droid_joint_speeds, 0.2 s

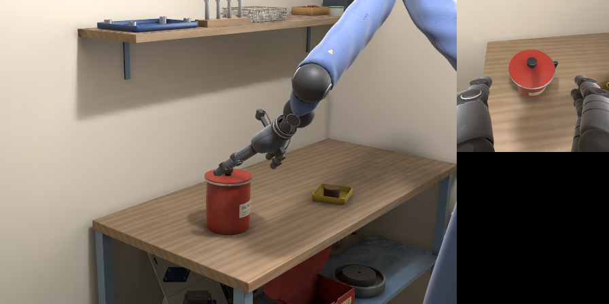R joints 134 8 -121 124 -72 -16 -58, 750 1 210, 71 -14 -69, -19 -98 0, 152, tips 0 -92 177, 15 91 178, -15 90 178. Torso joints 600. Base. Camera -292 1250 708, 64 -72 -27, -74 -67 1

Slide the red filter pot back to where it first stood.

[-0.24, -0.37, -0.31, 0.03, -0.20, -0.71, 0.54, 0.00, 0.000, 0.000, 0.000, 0.000, 0.000, 0.000, 0.000, 0.000, 0.000, 0.001, 0.000, 0.000, 0.00]
